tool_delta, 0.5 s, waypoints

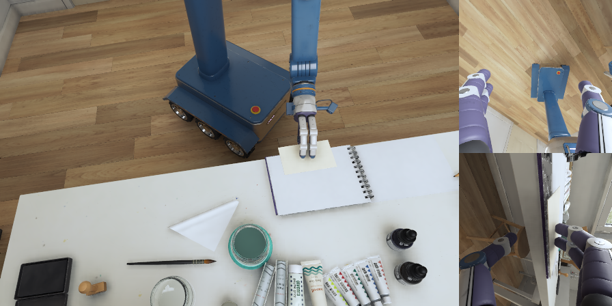R 139 672 352, -4 37 -93, -2 -93 -37, 56, tips 0 -37 145, 12 36 147, -12 36 147. L 481 243 895, 0 100 0, -62 0 -79, 126, tips 0 75 145, 12 -74 147, -12 -74 147. Camera 661, -7 88 47, 100 8 0

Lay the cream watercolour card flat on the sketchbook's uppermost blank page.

R505514537500500500499t500500500i500499500m500499500 L500500500
